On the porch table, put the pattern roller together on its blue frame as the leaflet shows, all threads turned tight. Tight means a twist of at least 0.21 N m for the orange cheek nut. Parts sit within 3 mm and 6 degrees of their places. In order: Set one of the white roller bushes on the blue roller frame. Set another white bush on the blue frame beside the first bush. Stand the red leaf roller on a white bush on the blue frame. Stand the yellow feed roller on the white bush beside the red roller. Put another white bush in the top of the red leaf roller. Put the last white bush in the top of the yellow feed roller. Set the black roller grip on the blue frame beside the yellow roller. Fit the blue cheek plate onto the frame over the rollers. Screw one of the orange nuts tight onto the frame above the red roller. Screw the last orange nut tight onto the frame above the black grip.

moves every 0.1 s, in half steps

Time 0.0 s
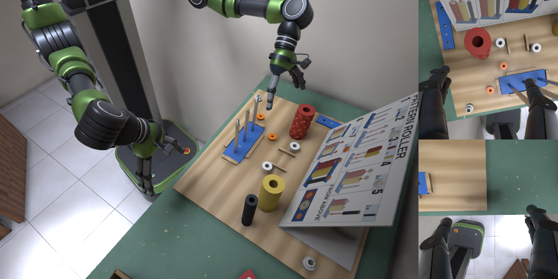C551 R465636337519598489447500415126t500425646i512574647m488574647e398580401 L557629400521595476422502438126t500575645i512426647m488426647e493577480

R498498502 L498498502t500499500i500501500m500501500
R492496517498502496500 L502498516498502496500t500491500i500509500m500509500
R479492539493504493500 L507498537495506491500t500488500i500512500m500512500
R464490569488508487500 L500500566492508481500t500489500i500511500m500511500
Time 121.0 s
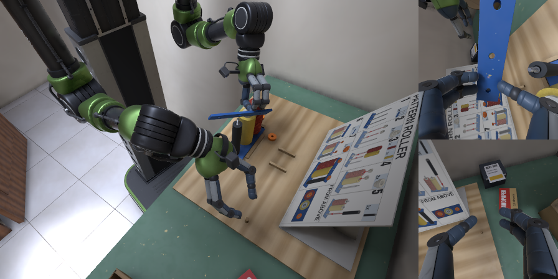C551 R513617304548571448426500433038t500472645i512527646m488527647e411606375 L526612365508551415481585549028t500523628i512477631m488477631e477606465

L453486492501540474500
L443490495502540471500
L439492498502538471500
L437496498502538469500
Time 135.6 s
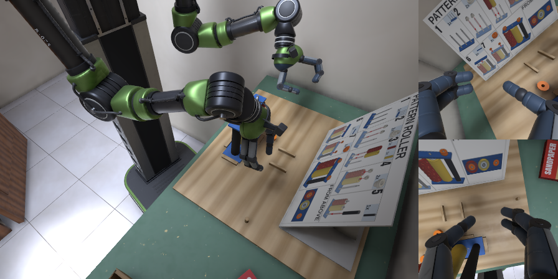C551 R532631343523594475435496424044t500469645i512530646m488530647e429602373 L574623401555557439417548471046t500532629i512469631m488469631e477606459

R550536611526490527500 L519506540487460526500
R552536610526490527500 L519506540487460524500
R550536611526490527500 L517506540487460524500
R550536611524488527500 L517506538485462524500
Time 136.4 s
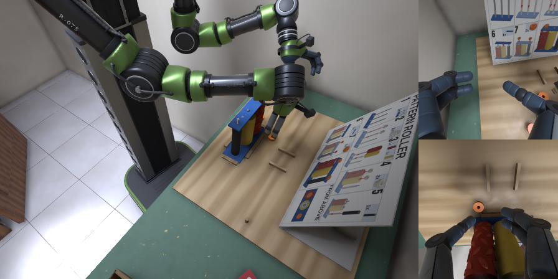C551 R550645381492600504446499416044t500469645i512530646m488530647e459586376 L581626415560566456431516429046t500532629i512469631m488469631e476606459

R513542537509496507500 L506504533483466522500
R500532514504500501500 L504504528486472518500
L501502520492480513500
R496504501 L500500512495488509500
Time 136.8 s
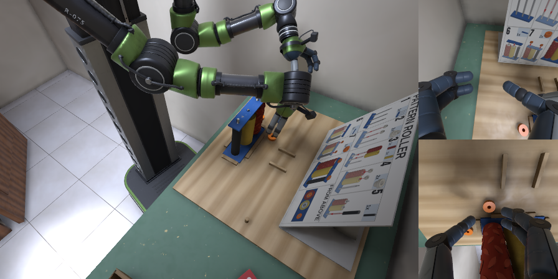C551 R551651386488599507447500415044t500469645i512530646m488530647e463583377 L582627421559570461443502418046t500532629i512469631m488469631e475606458

hold
hold
hold
L498498500
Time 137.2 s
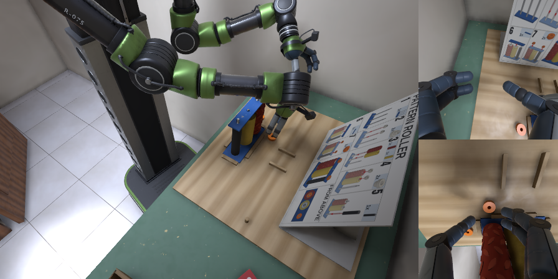C551 R552651386488599507447500415044t500469645i512530646m488530647e463583377 L583627421559571461445500416046t500532629i512469631m488469631e475606458

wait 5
L496498499
hold
hold
hold
R496518501
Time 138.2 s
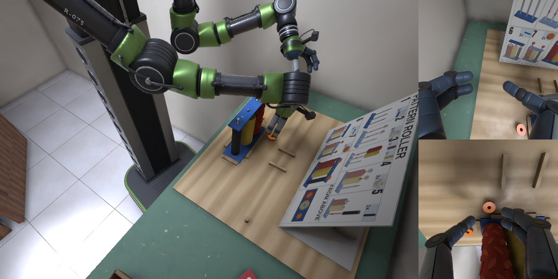C551 R551651386488599507447500415044t500469645i512530646m488530647e463583377 L582627421559571461445500416046t500532629i512469631m488469631e475606458

R494538501
R494550501 L498498500
R494548501
R494540501
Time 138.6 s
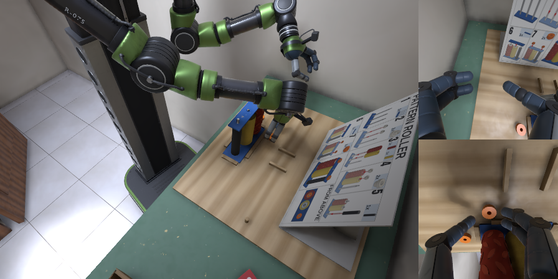C551 R551658386488599508447500415044t500469645i512530646m488530647e465581377 L583627421559571461445500416046t500532629i512469631m488469631e475606458

R494534501t500504500i500496500m500496500
R496522502t500511500i500488500m500488500
Rt500511500m500488500
R498502500t500502500i500499500m500499500
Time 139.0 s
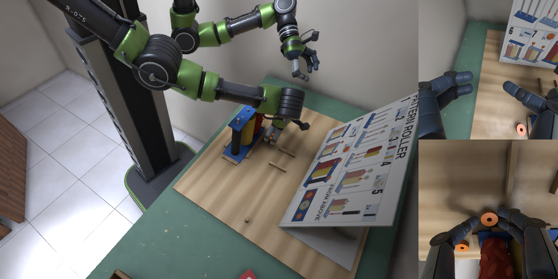C551 R551663386488599507447500415028t500477645i512523647m488522647e466580376 L583627421559571461445500416046t500532629i512469631m488469631e475606458

Rt500508498i500493498m500494498
Rt500519493i500484495m500485495
Rt500529486i500476491m500476491
Ri500477491m500477491
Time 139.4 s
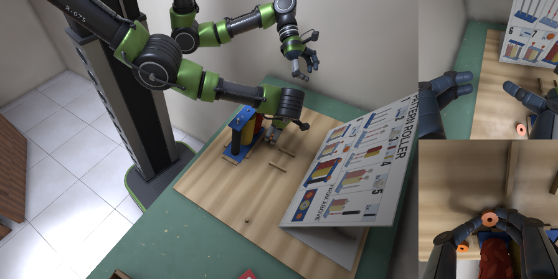C551 R551663386488599507447500415019t500482644i512520646m488519646e466580376 L583627421559571461445500416046t500532629i512469631m488469631e475606458

Ri500477491
R496488501t500524488
R496466501
R496442501
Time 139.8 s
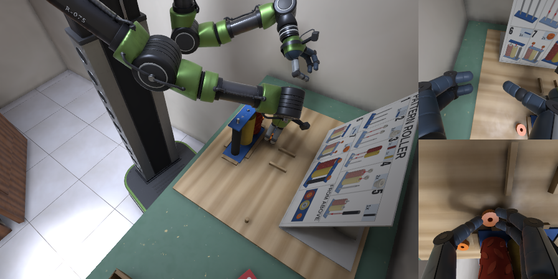C551 R551661386488599507447500415019t500483643i512520646m488519646e465581377 L583627421559571461445500416046t500532629i512469631m488469631e475606458

R494424501500498500500
R494408503
R492394503500496500500
R493382505500494500500
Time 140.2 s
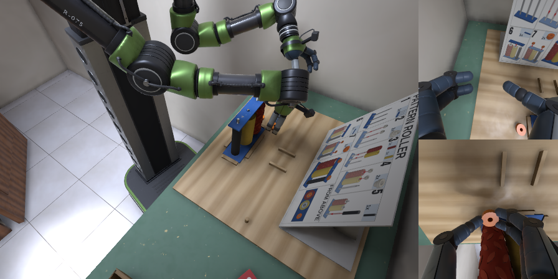C551 R550647386489599507448500415019t500483643i512520646m488519646e462584377 L583627421559571461445500416046t500532629i512469631m488469631e475606458

R490376503500494502500
R485376506500494502500
R475378511500494502500
R454394522500494502500
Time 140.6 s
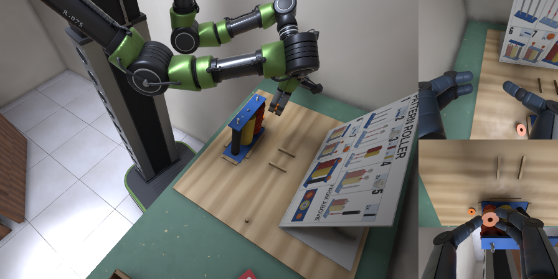C551 R548625387488599507451500413019t500483643i512520646m488519646e461585378 L583627421559571461445500416046t500532629i512469631m488469631e475606458

R428422537500494502500t500523489
R409454548
R400478553500496500500
R413498545500496500500
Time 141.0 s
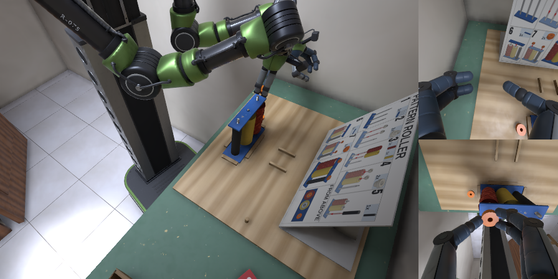C551 R535615395488599506453500412019t500483643i512520646m488518646e453591381 L583627421559571461445500416046t500532629i512469631m488469631e475606458

R438516532
R464520519
R483516508
R492506503500500502500
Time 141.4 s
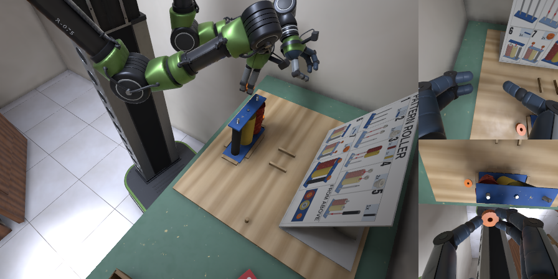C551 R527617399488599506454500411019t500483643i512520646m488518646e446595383 L583627421559571461445500416046t500532629i512469631m488469631e475606458

hold
hold
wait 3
R496500499
hold
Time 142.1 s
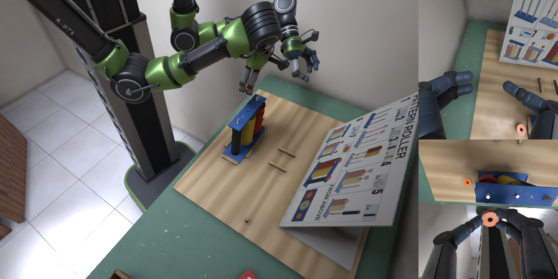C551 R527618399488599506454500411019t500483643i512520646m488518646e446595383 L583627421559571461445500416046t500532629i512469631m488469631e475606458

hold
hold
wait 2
Re498490500 Le496490501
R498500500e494484501 L496500501e494480501
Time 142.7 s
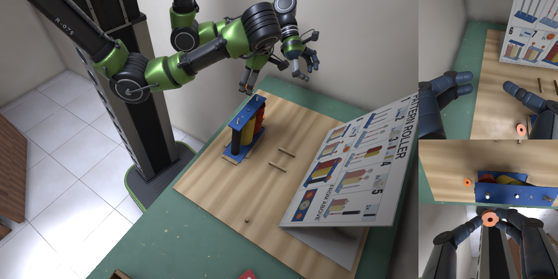C551 R527618399487599506454500411019t500483643i512520646m488518646e446595383 L583627421559571461445500416046t500532629i512469631m488469631e475606458

Re492474499 Le492470501
Rt500522490i500476490e490470499 Le492464501
Re488464500 Le494458501
Re486460500 Le494454501
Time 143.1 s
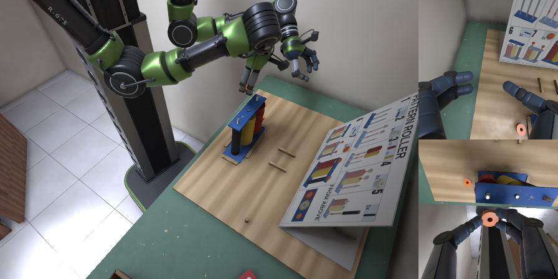C551 R527618399487599506454500411019t500483643i512519646m488518646e444590383 L582627421559571461445500416046t500532629i512469631m488469631e474600458

Re486458500 Le494450501
Re488456500 Le496448501
Re488454500 L498498500e496448501
Re490456499 Le498450500
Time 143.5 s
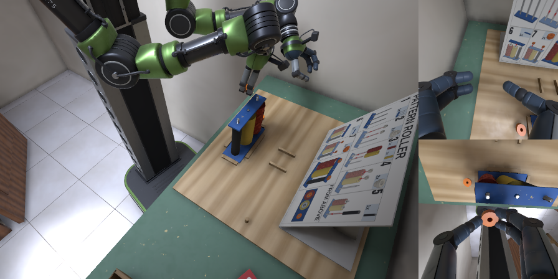C551 R527618399487599506454500411019t500483644i512519646m488518646e442582383 L583627421559571461445500416046t500532629i512469631m488469631e473591458

R496498501e490458499 Le500454500
Re492462499 Le500458500
Re494468499 Le500464500
Re496474501 Le500472500
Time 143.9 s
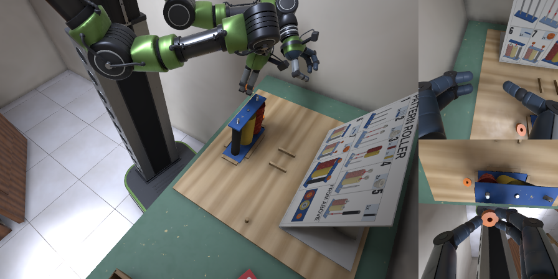C551 R527618399487599506454500411019t500483644i512519646m488518646e440576383 L583627421559571461445500416046t500532629i512469631m488469631e473584458

R498496500 L498496500
hold
Rt500522490i500477490m500479491
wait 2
R507498493
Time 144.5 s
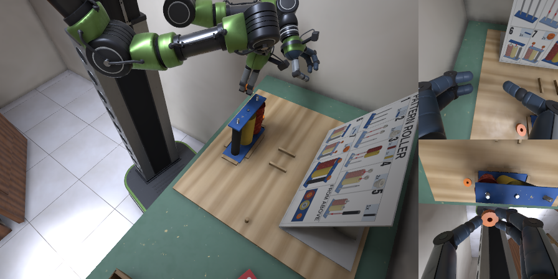C551 R527618399488599506454500411019t500483644i512519646m488518646e440574383 L583627421559571461445500416046t500532629i512469631m488469631e473582458

R521500487
R530500484
R530502484
R525504487
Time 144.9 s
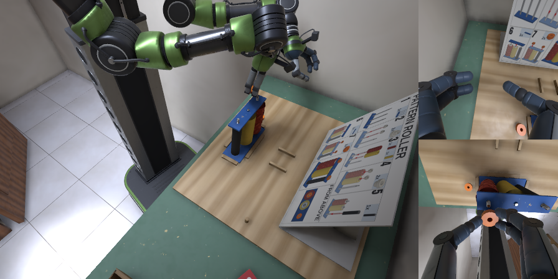C551 R532618397487599506454500411019t500483644i512519646m488518646e445572382 L583627421559571461445500416046t500532629i512469631m488469631e473582458

R515508490
hold
R500502498
hold
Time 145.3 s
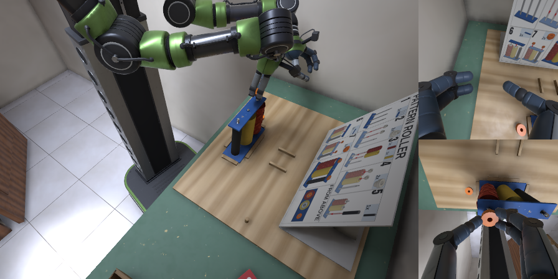C551 R534619395487599506454500411019t500483644i512519646m488518646e447571381 L583627421559571461445500416046t500532629i512469631m488469631e473582458

L496498501
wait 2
R498502500
R498506502
R498510502
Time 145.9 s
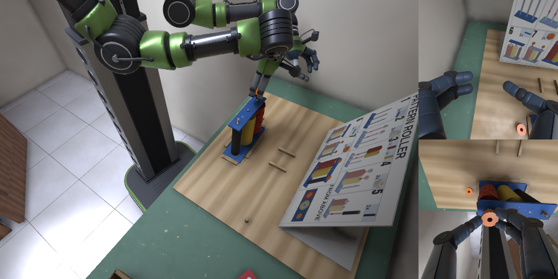C551 R534620395488599506454500411019t500483644i512519646m488518646e447570381 L583627421559571461445500416046t500532629i512469631m488469631e473582458

R496510502
R496506501t500521491
R496504501
hold
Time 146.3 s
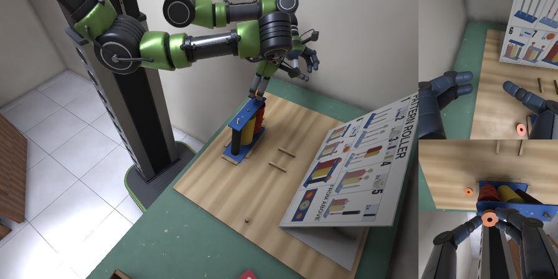C551 R534621395487599506454500411019t500482644i512519646m488518646e447571381 L583627421559571461445500416046t500532629i512469631m488469631e473582458

hold
hold
R498506500
R498510500
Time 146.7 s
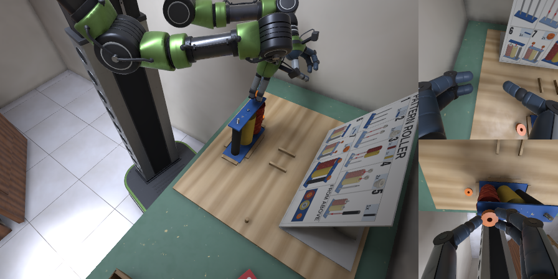C551 R534622395487599506454500411019t500482644i512519645m488518646e447571381 L583627421559571461445500416046t500532629i512469631m488469631e473582458

R498510500
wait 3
Rt500511496i500489496m500489496
Rt500500499i500499500m500500501
Rt500499500i500501500m500501500
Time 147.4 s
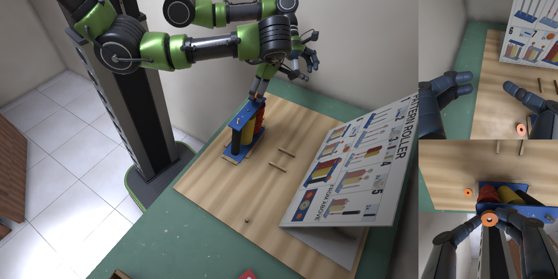C551 R534623395488599506454500411022t500480644i512520645m488519646e447570381 L582627421559571461445500416046t500532629i512469631m488469631e473582458

Rt500498500i500502500m500502500
Rt500497500i500503500m500503499
Rt500497500i500503500
Rm500502500
hold
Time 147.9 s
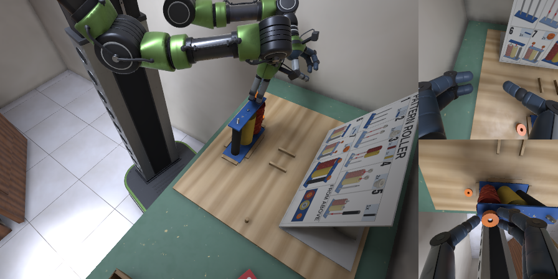C551 R534623395488599506454500411029t500477644i512524646m488523646e447570381 L583627421559571461445500416046t500532629i512469631m488469631e473582458

Ri500499500
Rt500498500i500500501m500502500
Rt500497501i500501501
Ri500502501
Rt500498501m500501501
hold
R496494501i500501500m500501500
R498474500
R500454498500496500500t500498500i500502500m500502500
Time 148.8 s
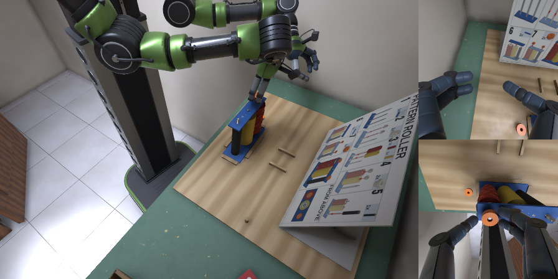C551 R534622395488599506454500411034t500474645i512525647m488525646e447571381 L583627421559571461445500416046t500532629i512469631m488469631e473582458

R502454498500484498500
R500468498501472496500
R498486500501462494500
R496496501501456492500
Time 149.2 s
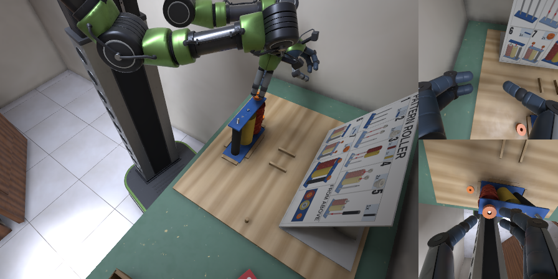C551 R535616395489599505467501406038t500472645i512527647m488527647e449569381 L583627421559571461445500416046t500532629i512469631m488469631e473582458

R494502501499454492500
R494504501501454494500
R494502503501454494500
R494502503501454494500
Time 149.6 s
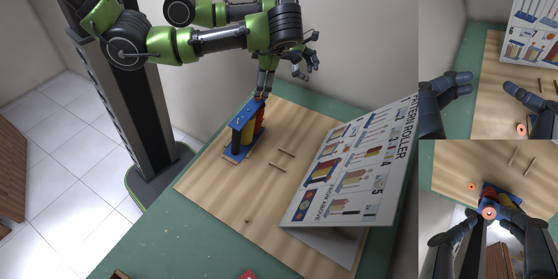C551 R534617395492600502494502400038t500472645i512527647m488527647e451568381 L583627421559571461445500416046t500532629i512469631m488469631e473582458

R494502501499454494500
R494504501499456494500
R494504501499456492500
R496504501501456492500
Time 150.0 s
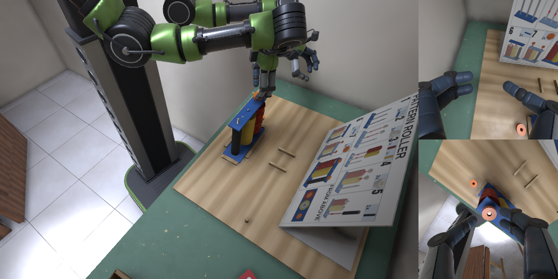C551 R534618395496600500521501402038t500472645i512527647m488527647e454566382 L583627421559571461445500416046t500532629i512469631m488469631e473582458

R494504501501456494500
R494506501499460494500
R494518501499470496500
R496532501500482498500
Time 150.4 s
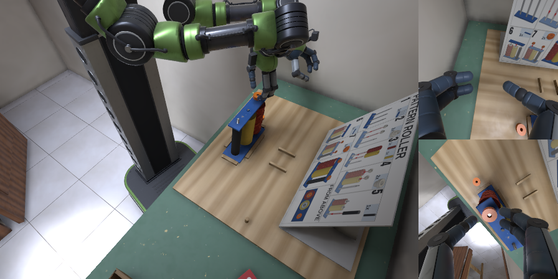C551 R534619395500600500544500410038t500472645i512527647m488527647e455565382 L583627421559571461445500416046t500532629i512469631m488469631e473582458

R498528498
hold
hold
R496498501t500504500i500496500m500496500
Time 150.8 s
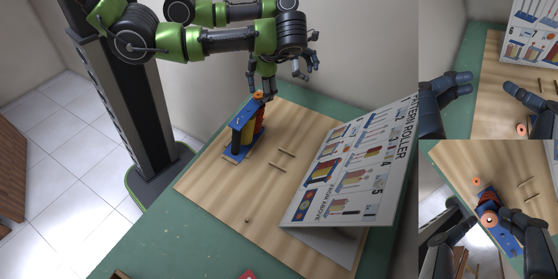C551 R534623395500600500547500412038t500472645i512527647m488527647e456565382 L583627421559571461445500416046t500532629i512469631m488469631e473582458

Rt500505500i500495500m500495500
Rt500505500i500495500m500495500
Rt500505500i500495500m500495500
Rt500505500i500495500m500495500
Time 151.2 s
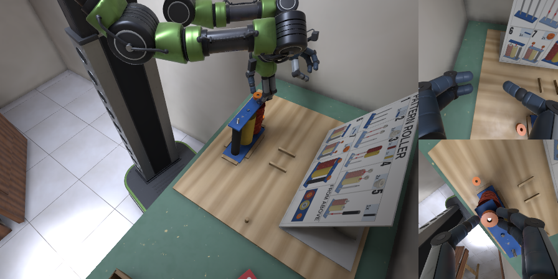C551 R534623395500600500547500412027t500477645i512522647m488522647e455565382 L583627421559571461445500416046t500532629i512469631m488469631e473582458

Rt500504499i500497499m500497499
Rt500510496i500492497m500492497
Rt500516493i500487495m500487495
hold
Rt500515494m500487496
Rt500515494i500487496m500486496
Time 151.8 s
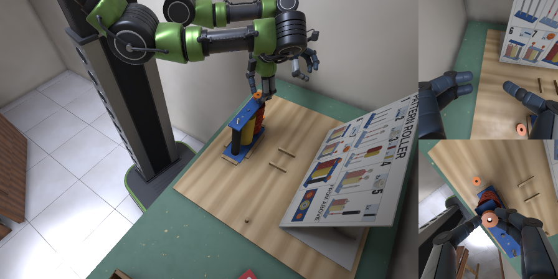C551 R534623395500600500547500412020t500481644i512519646m488520646e455565382 L583627421559571461445500416046t500532629i512469631m488469631e473582458

Rt500516493i500487495m500486495
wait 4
R498496500
hold
hold
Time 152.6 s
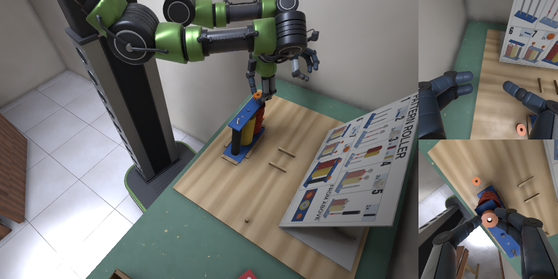C551 R534623395500600500547500412020t500481644i512519646m488519646e455565382 L583627421559571461445500416046t500532629i512469631m488469631e473582458

R498496500500546500500
R500496500500592500500
R498498500500624500500
R498498500500634498500i500486495m500486495
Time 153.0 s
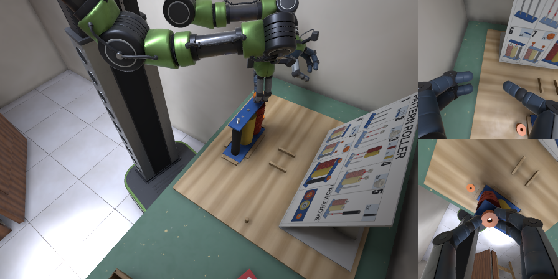C551 R534623395499600499497499400020t500482644i512519646m488519646e449569382 L583627421559571461445500416046t500532629i512469631m488469631e473582458

R496498501500636498500m500485495
R496498501502638498500
R498500500502638498500
R498500500500630498500t500512495i500489496m500489496
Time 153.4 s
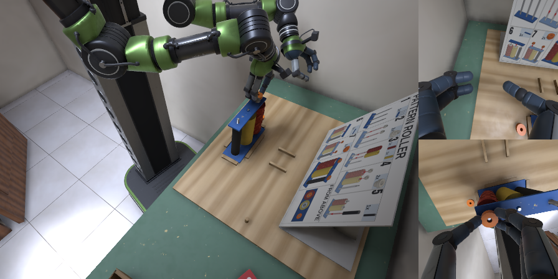C551 R534623395499600500424499435020t500481644i512519646m488519646e437575384 L583627421559571461445500416046t500532629i512469631m488469631e473582458

R498498500499590496500t500504499i500496499m500496499
R498498500499540496500t500499500i500501500m500501500
R496500501500472498500t500498500i500502500m500502500
R496500501498416500500t500498500i500503500m500503500
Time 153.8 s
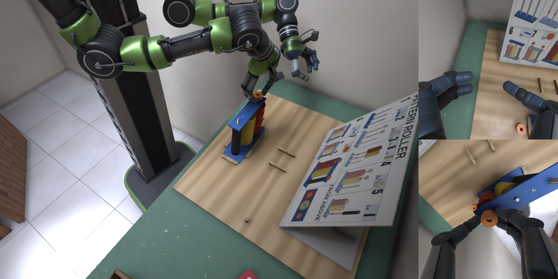C551 R534623395500600500415500448024t500479644i512521646m488521646e433577385 L582627421559571461445500416046t500532629i512469631m488469631e473582458

R496500501500380500500
R496498502500364500500
R496498502502362500500
R496496502502360500500
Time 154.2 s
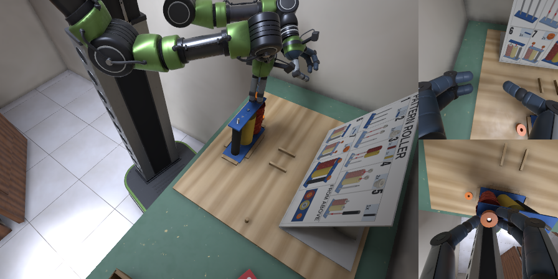C551 R534623395500600499477499403027t500478644i512522646m488523646e442573383 L583627421559571461445500416046t500532629i512469631m488469631e473582458

R496496501502362502500t500499500i500501500m500501500
R496496501502370502500t500501501i500497500m500497500
R496496501502408502500t500502501m500496500
Ri500496500m500496500
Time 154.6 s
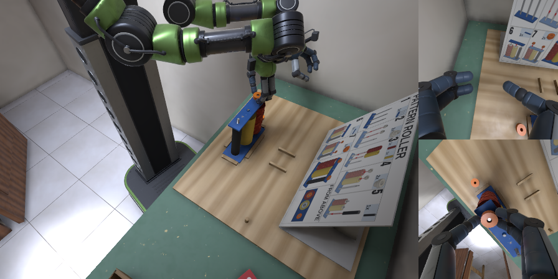C551 R534623395501600500544500410025t500478645i512520646m488521646e454566382 L583627421559571461445500416046t500532629i512469631m488469631e473582458

Rt500499500i500501500m500499500
R496498501500506500500t500510496i500493498m500492497
R496498501500546500500t500520492i500486495m500485495
R498500500500590500500t500523489i500482493m500481492
